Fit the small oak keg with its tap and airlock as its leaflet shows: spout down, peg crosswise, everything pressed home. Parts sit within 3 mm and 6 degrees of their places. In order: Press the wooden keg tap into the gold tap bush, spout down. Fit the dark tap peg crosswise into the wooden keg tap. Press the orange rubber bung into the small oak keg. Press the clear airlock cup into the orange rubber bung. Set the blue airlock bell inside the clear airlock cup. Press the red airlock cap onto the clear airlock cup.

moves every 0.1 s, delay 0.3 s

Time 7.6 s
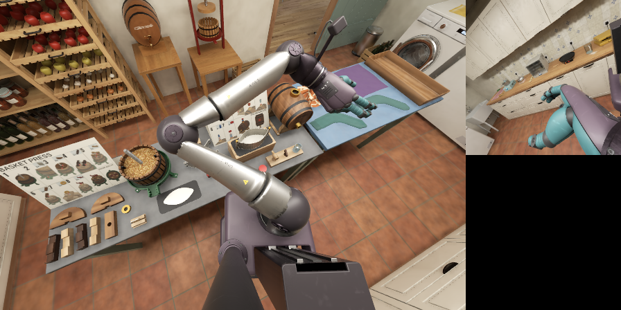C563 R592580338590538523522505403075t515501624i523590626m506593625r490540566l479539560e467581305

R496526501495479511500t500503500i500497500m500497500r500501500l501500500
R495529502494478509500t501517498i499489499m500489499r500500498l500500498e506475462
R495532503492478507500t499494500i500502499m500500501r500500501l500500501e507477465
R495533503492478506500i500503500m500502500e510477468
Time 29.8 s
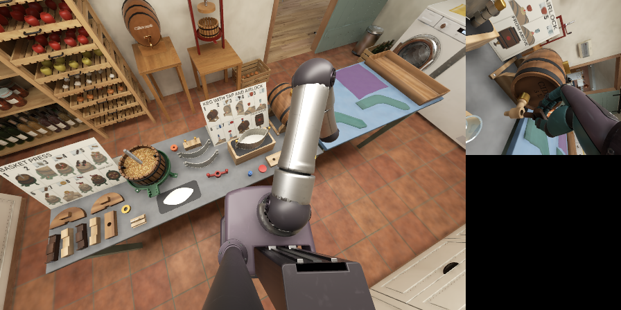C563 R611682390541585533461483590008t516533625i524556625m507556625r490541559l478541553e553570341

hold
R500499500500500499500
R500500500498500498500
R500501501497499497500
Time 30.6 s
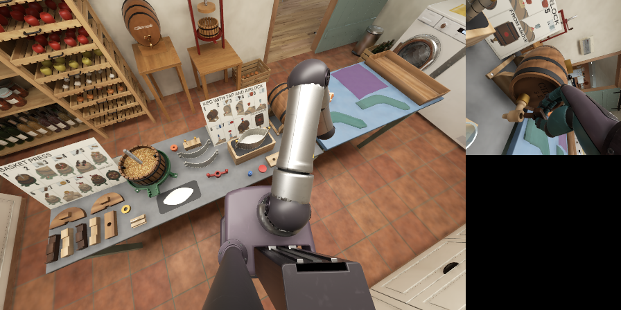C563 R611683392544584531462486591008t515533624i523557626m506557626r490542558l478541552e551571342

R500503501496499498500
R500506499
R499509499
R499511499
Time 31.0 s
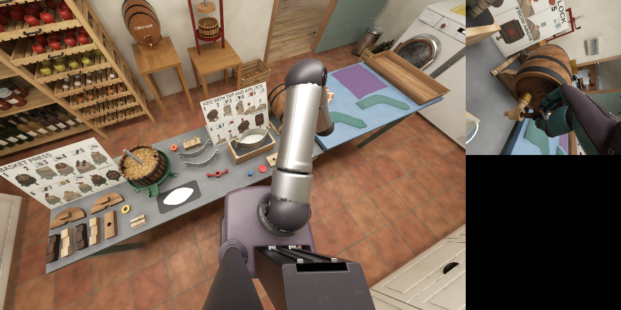C563 R611683393547585526460494591008t515533624i523557626m506557626r490542558l478541552e549570342

R499512499
R499513499t499506498i500497498
R499513499
R499513499
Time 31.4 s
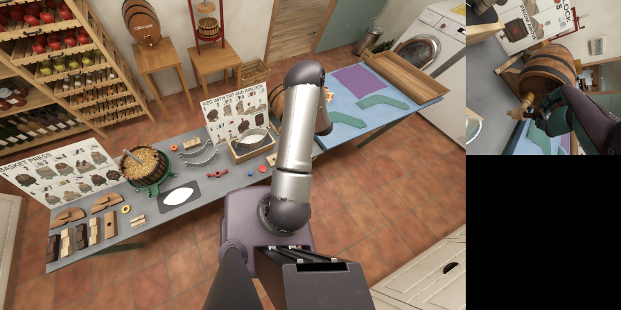C563 R611686393547585525460495591008t515533624i523557626m506557626r490542558l478541552e549572343

R500511498
R500507498
R500504499
hold
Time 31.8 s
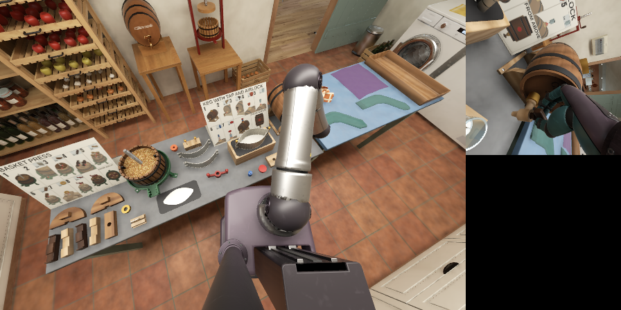C563 R611691393547585525460495591008t515533624i524557625m506557626r490542558l478541552e550576345

R500499499
R500497499
hold
hold
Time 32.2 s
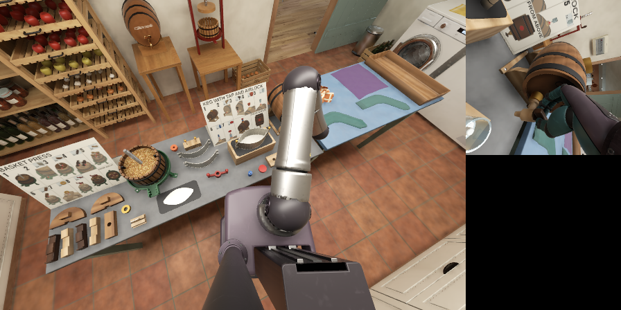C563 R611693393547585525460495591008t514533624i524557625m506557626r490542558l478541552e550578346

hold
hold
Rt500503499i500499500m500498499
R499498499t499500500i500499500m500499500
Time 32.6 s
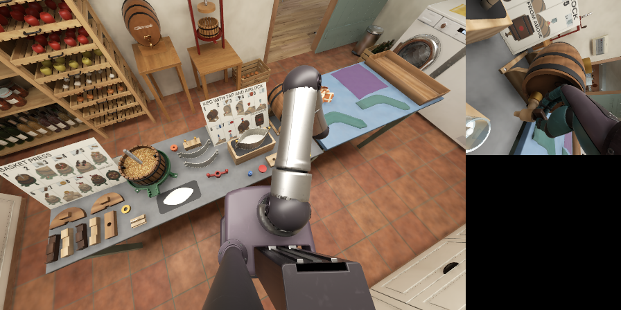C563 R611692393547585525459495591008t514533624i524557625m506557626r490542558l478541552e550577345

Rt500498500i500502500m500502500
R498496498t500496500i500504500m500505500
R496492496t500492500i500510500m500511500r500500502l500500502
R493485493t501494500m500509500r500500503l500500503
R491477488t501498500r500500504l500499503
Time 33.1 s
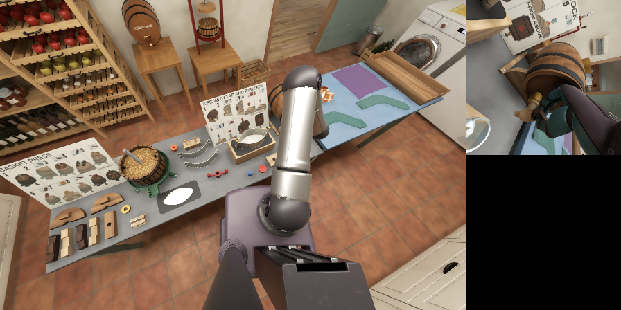C563 R610692393547585525459495591010t514532624i524557625m506557626r490542558l478541552e550577345

R492472483r500500503l500500503
R497475480
R502482480r500500502l500500502e498485492
R504491486r500500502
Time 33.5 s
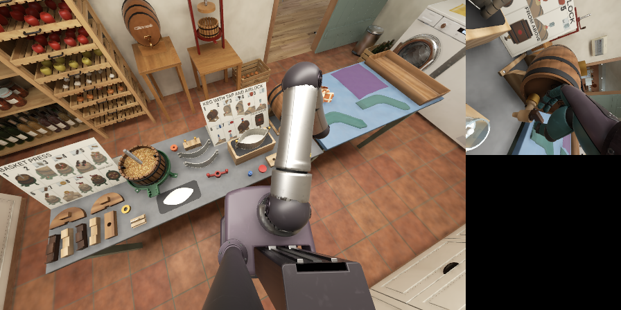C563 R608688391547585525459495591026t515525624i524566625m506567626r490542561l478541555e548573343

R503496492
Rr500499501l501500501
Rr500499501
Rl501499501
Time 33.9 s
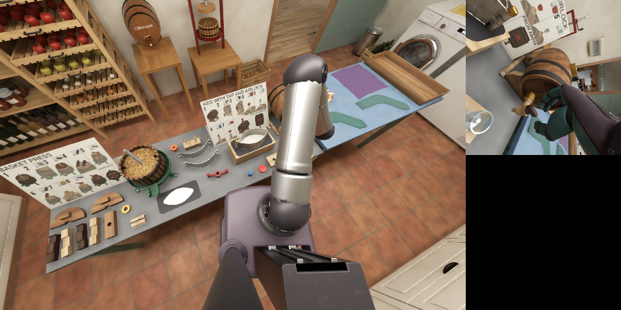C563 R608681385547585525459495591026t515526624i524567625m506568626r490542564l478540558e547566340

R498499498t500494500i500506500m500506499r500499501
R489497495500498500500t500482500i500518500m500518499
R477495490499496500500t500480500i500520500m500520500
R461492484499494501500m500514500
R449489479498492501500
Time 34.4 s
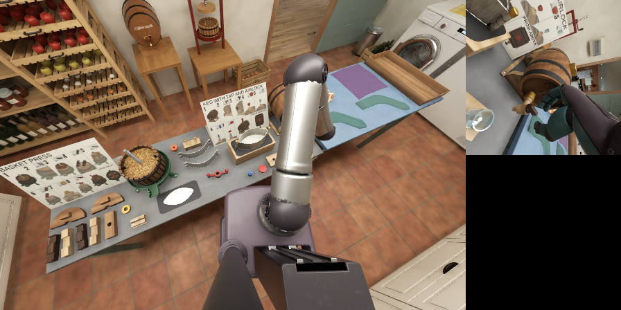C563 R608681384547585525459495591032t515523624i524570625m506571625r490541565l479539559e547566340

R441487476498491502500
R438487474497490501500
R438488474497490502500e469475476
R437488474497490502500
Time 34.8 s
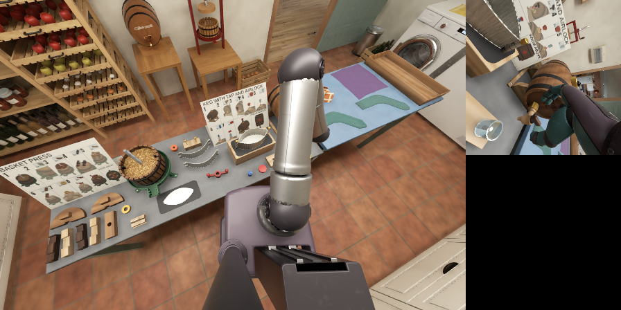C563 R592678378544586528452497587067t515506624i524588625m506588625r490540566l479539559e539559335

R438488474497490502500
R438487474497490501500
R438488475498490501500
R437490477498490502500
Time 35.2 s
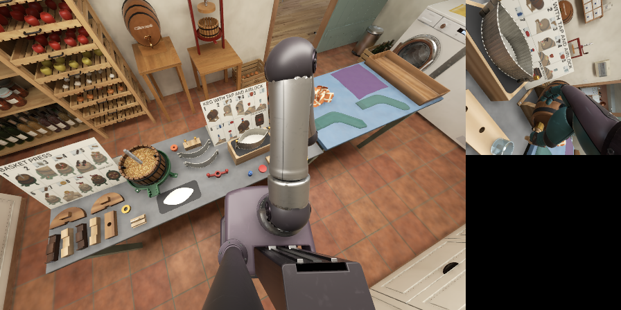C563 R573674371539587529443498582067t515505624i524588625m506588625r490540566l479539559e531552329

R436492479497490502500
R435494481497490502500
R434496483497490502500e476488469
R434498485498490502500e475492473
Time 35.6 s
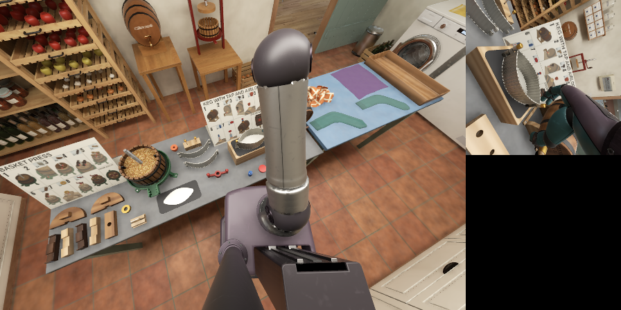C563 R551670363535588532433499575067t515505624i524588625m506588625r490540566l479539559e522543317

R434500487498490501500
R433502490498490501500
R433505492497491501500
R433507495497491502500
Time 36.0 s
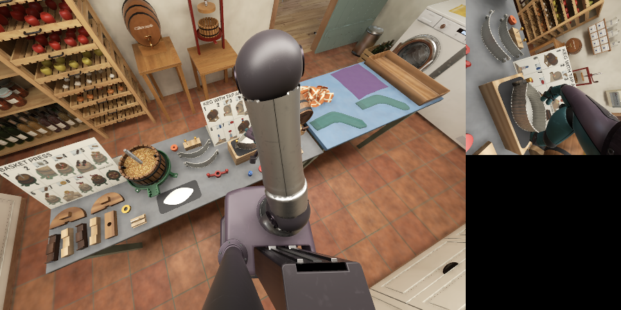C563 R527669358529590533425500566067t515505624i524588625m506589625r490540566l479539559e514539306

R434510497497491502500
R434511500498491502500
R435513502498491502500
R435515504498491502500
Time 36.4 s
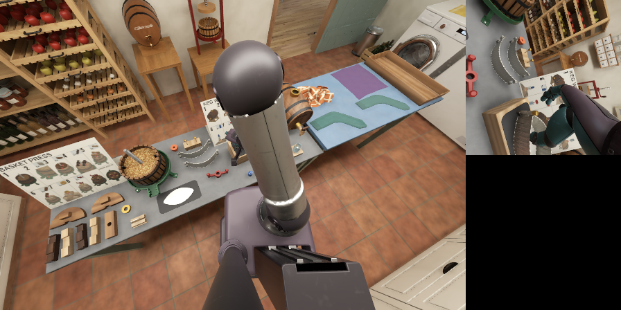C563 R504671356525591532418502558067t515505624i524588625m506589625r490540566l479539559e506539300

R436517506498491502500
R436519509498492502500e471523507
R437520510498492501500e472525509
R437520510498492501500
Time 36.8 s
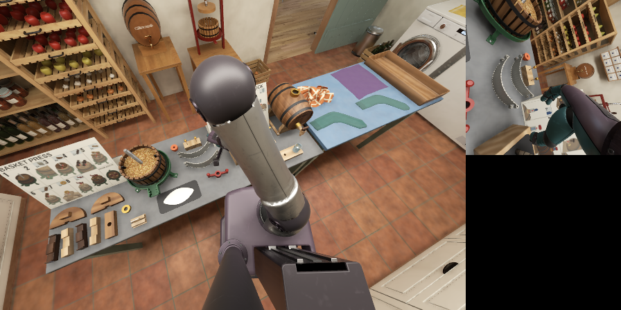C563 R481676358520593532413502548067t515505624i524588625m506589625r490540566l479539559e498543300

R437520510499492502500
R438520510499492502500
R438520510499492502500
R439521511498492502500
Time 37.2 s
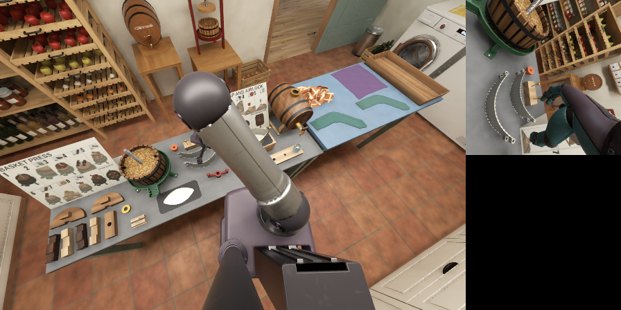C563 R459683361516594531408502540067t515505624i524588625m506589625r490540566l479539559e489551303

R440521511498492502500
R442523511498493502500
R443524511499493502500
R446526512499493501500
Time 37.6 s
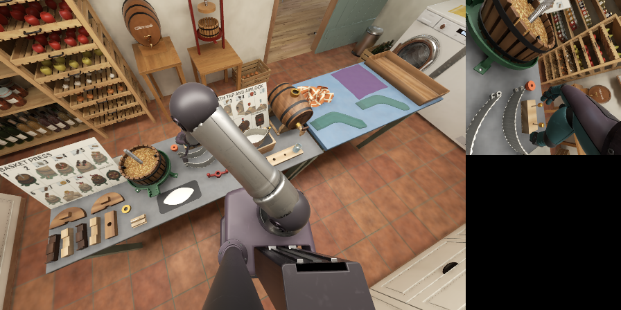C563 R437691365511595531405502531067t515505624i524588625m506589625r490540566l479539559e483561309

R450529513499493501500
R455531513499494501500
R469533513499496502500
R483531511
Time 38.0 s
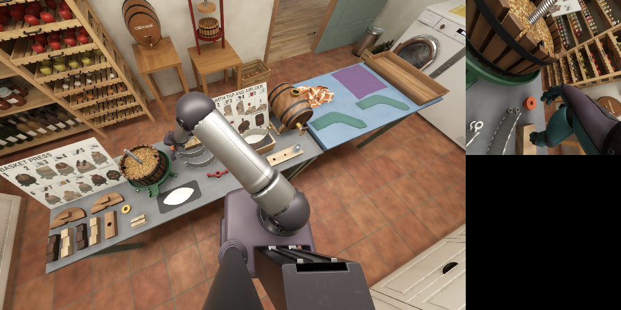C563 R417700370508595530403501522067t515505624i524588625m506589625r490540566l479539559e480575318

R495521507
hold
hold
hold
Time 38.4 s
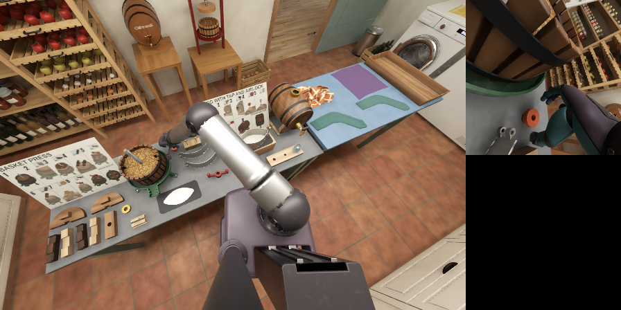C563 R406712374506596528402501518067t515505624i524588625m506589625r490540566l479539559e480594328

R501500499500499500500
R501500499
hold
hold
hold
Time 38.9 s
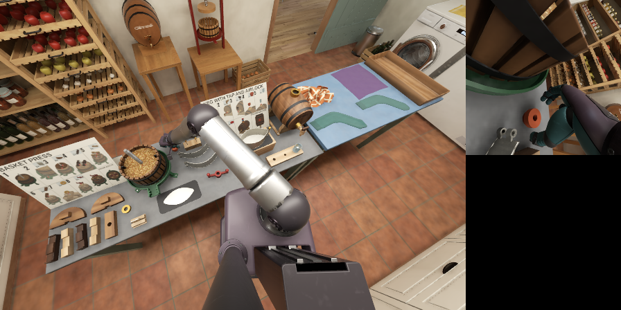C563 R406713375505596529402500518067t515505624i524588625m506589625r490540566l479539559e480595329

hold
hold
R501498499
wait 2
R502507501t500506500i500494500m500495500
R502516503
R502520504t500506500i500494500m500495500
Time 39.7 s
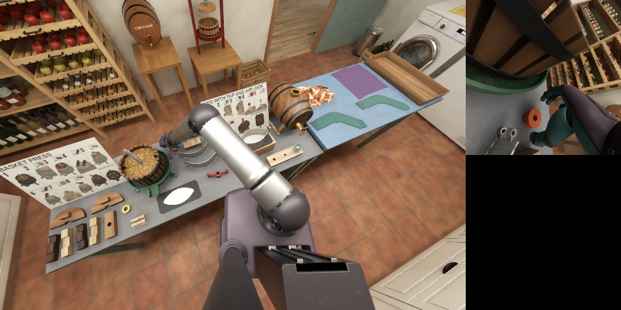C563 R406713374505596529402500517067t515505624i524588625m506589625r490540566l479539559e481595329

R501516504t500505500i500495500m500495500
R502509502t500504500i500495500m500495500
Rt500504500i500495500m500495500
R501500499t500504500i500495500m500495500
